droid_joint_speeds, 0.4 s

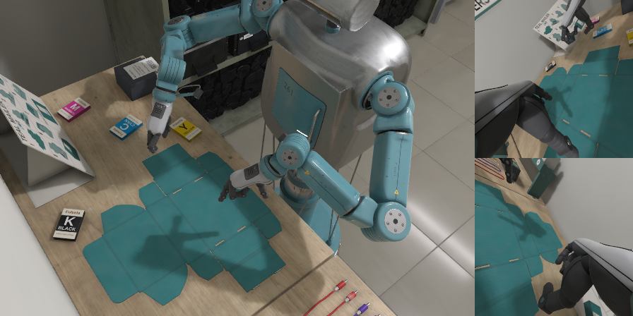R joints 61 45 -54 113 52 -72 25, 514 -161 135, 7 -1 -100, 85 53 6, 28, tips 16 17 107, 16 76 108, 6 43 74. L joints 56 43 -47 128 52 -87 35, 439 138 156, 0 0 -100, -86 51 0, 72, tips 15 12 123, 15 -106 124, 6 -43 74. Torso joints 348. Base. Camera 919 648 1169, -42 -48 -77, -79 61 5

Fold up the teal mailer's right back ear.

[0.06, -0.06, -0.03, -0.38, 0.48, 0.33, -0.98, 0.73, 0.000, 0.002, 0.001, 0.002, 0.002, 0.000, 0.000, 0.000, 0.000, 0.06, -0.14, -0.08, -0.30, 0.27, 0.27, -0.69, 0.25, 0.000, 0.000, 0.000, 0.000, 0.000, 0.000, 0.000, 0.000, 0.000, 0.000, 0.000, 0.000, 0.000]
